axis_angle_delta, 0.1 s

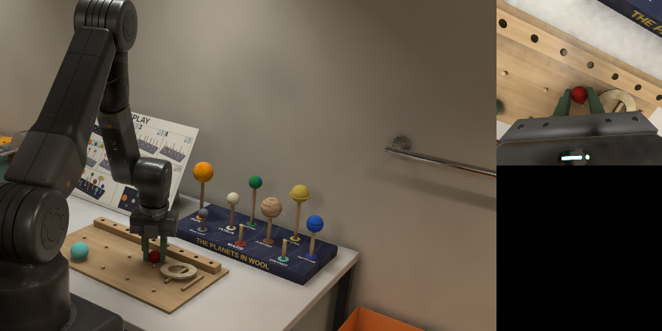R 514 92 24, 8 4 -100, 47 -88 0, 29. Base. Camera -483 -713 731, 82 46 -34, 51 -86 7

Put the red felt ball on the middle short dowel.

position: 0.0 0.0 0.6; rotation: 0.64 -0.77 -0.06 0.1; gripper: 2.8
base: 0.0 0.0 0.0
